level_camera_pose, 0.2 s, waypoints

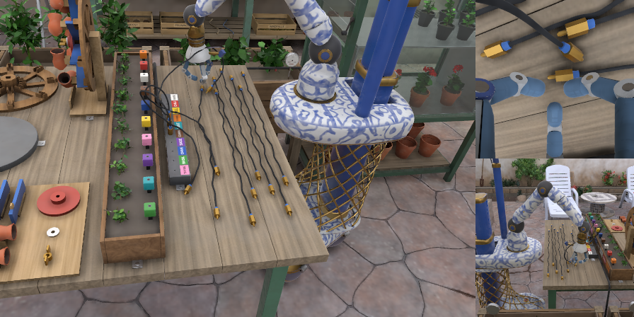R -75 770 1407, 12 99 3, -61 10 -79, 23, tips 0 -20 133, 17 10 133, -17 10 133. Base. Camera 805, 6 63 77, 100 -9 0
R481692602512599503439510421023t500500500i500500500m500500500 B500500500

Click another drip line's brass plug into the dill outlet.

R482692599513596523458526413026i502501500
